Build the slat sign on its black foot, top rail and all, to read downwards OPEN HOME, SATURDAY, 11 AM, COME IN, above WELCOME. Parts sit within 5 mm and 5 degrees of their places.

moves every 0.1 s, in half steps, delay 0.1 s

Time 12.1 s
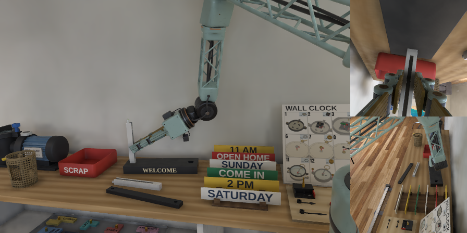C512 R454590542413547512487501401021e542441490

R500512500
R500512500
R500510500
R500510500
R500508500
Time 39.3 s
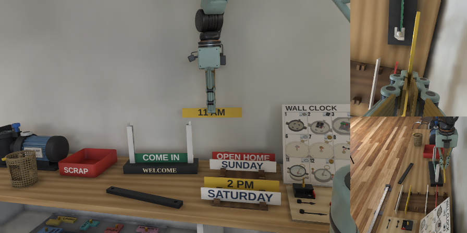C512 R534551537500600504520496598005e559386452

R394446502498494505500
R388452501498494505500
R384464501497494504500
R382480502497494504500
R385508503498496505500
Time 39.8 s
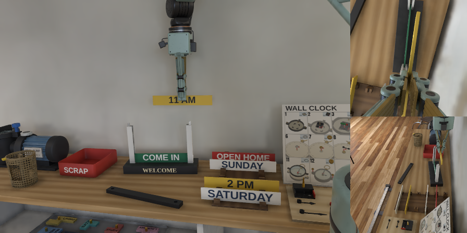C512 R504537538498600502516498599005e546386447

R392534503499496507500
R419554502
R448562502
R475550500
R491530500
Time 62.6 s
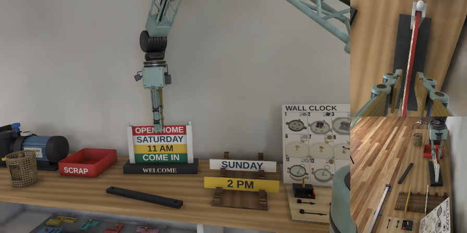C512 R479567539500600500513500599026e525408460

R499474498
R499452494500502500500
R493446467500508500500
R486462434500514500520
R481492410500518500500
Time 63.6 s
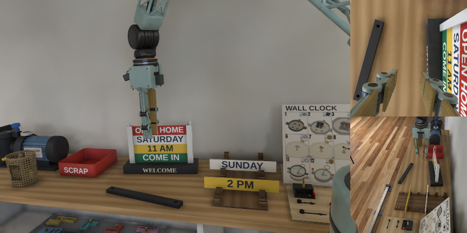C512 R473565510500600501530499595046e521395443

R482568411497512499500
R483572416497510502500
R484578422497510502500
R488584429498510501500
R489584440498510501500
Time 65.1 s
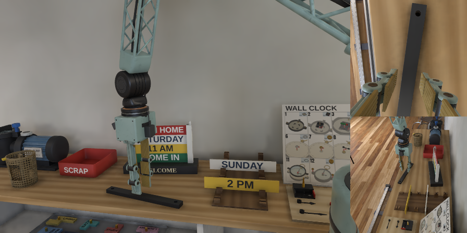C512 R466602475500600500546500589046e499409441

R499536503
R500526500
R500516500
R500508500500500500460
R500502500500500500460
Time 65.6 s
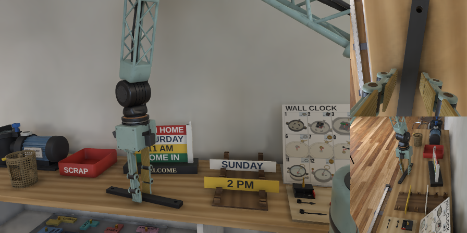C512 R466609475500600500546500589046e496415444

R500500500500500500460
hold
hold
hold
R500500500500500500465
hold
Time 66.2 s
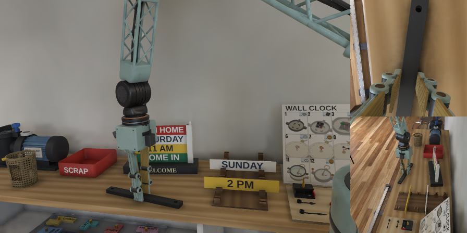C512 R466609475500600500546500589029e496415444

R500496500
R499470503
R502438508500496500500
R506410522500492500500
R509398541500490500500
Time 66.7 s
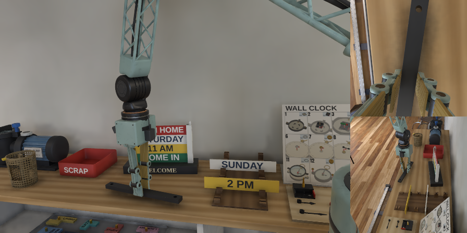C512 R466603476500600500545500589029e499410442

R513394557497490499500
R515398567499490498500
R515408576499488498500
R516412583501488497500
R519418590502488499500
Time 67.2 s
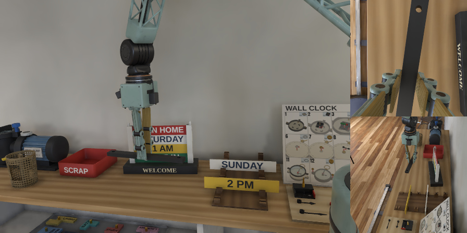C512 R469576491499600500535500593029e514396439

R520422594502488499500
R522430600502488499500
R521438603502488499500
R522450609502486499500
R523464611502484499500
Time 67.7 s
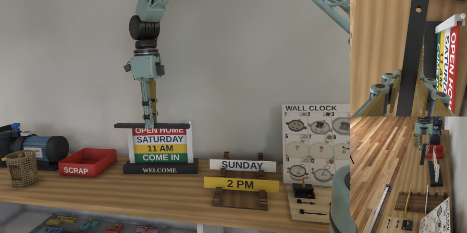C512 R474557514500600499525501597029e525393444

R519494595503486501500
R515518572504490500500
R507526542504494500500
R504518519504496500500
R501510506
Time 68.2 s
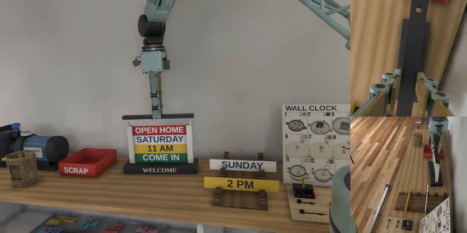C512 R479553538500600498514502599029e528402455

hold
hold
hold
R500502500
R500508500
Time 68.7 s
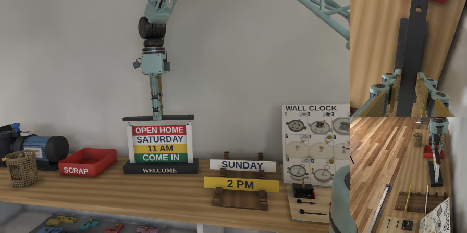C512 R479555539500600500513500599029e528402455

R500510500
R500512500
R500510500
R500510500
R502510499
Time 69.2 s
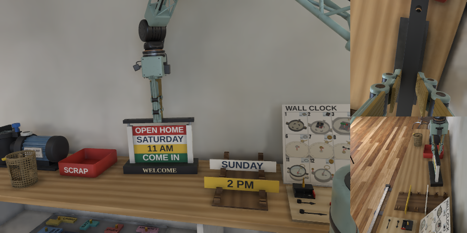C512 R479557539500600500513500599029e527403456

R502510499
R500512500
R499512498
R499508498
R500504500
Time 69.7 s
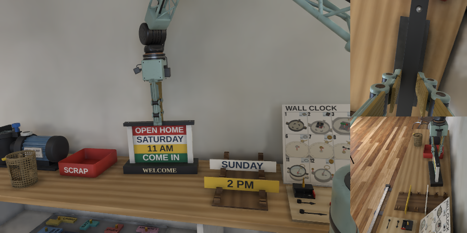C512 R479560538500600500513500599029e527404457

hold
hold
hold
hold
R500500500500500500517
hold
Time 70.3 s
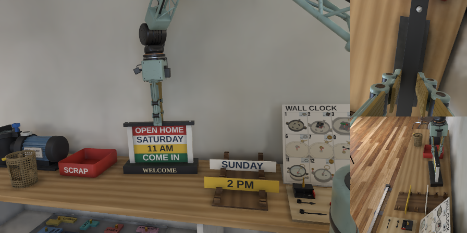C512 R479560538500600500513500599029e527405457

hold
hold
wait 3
R500498500
R501484497
R501460493
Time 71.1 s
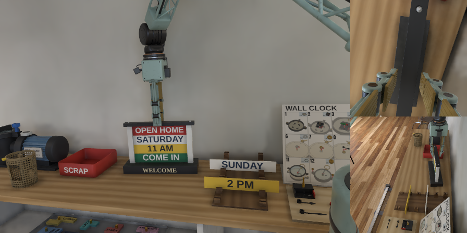C512 R479560538500600500513500599046e527405457

R502440471500500500530
R506434437
R508444408
R509460394
R506474389
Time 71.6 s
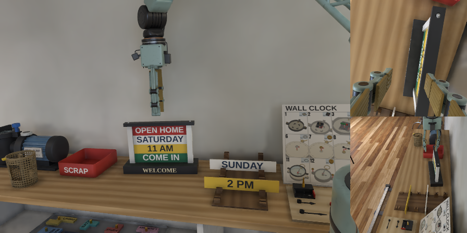C512 R480546523499600501513499599073e531391445

R502482384
R499488388
R499494395
R497496417
R498498446
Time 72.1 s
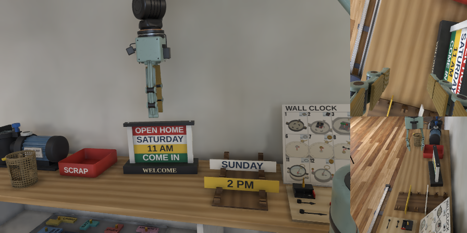C512 R481542494500600502513498599076e533377426

R498502476
R501502493
hold
hold
hold
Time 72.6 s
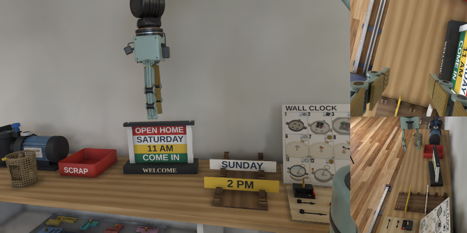C512 R480542489500600500513500599076e533375422

hold
hold
hold
hold
hold
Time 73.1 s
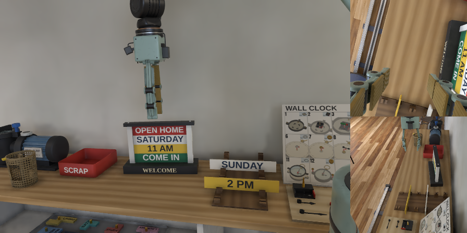C512 R480542489500600500513500599076e533375423

hold
hold
hold
hold
hold
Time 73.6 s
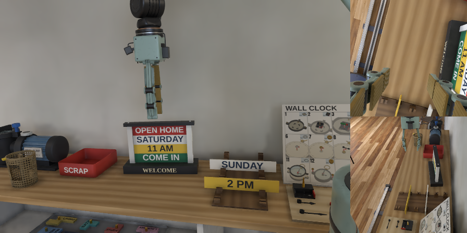C512 R480542489500600500513500599076e533375423

done
